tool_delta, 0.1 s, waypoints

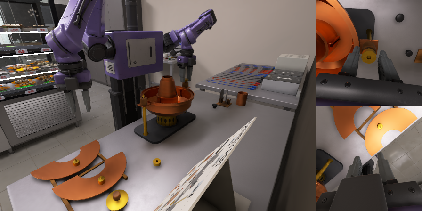R -266 231 498, 0 100 0, -97 0 -25, 36. L 146 239 869, 0 100 0, 79 0 62, 40. Base. Camera 455, -1 41 91, 100 2 0

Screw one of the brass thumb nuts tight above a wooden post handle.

R500500500500500500500 L500500500500500428500 B500500500
